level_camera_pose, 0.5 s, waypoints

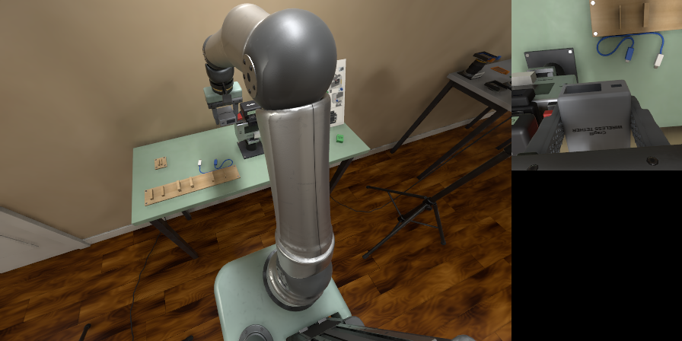R -105 436 552, -4 100 8, -94 -1 -35, 58. Base. Camera 665, 0 81 59, 100 0 0
R474609388496600508406499465058 B500500500

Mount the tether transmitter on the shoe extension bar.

R473610390496600508406499465048
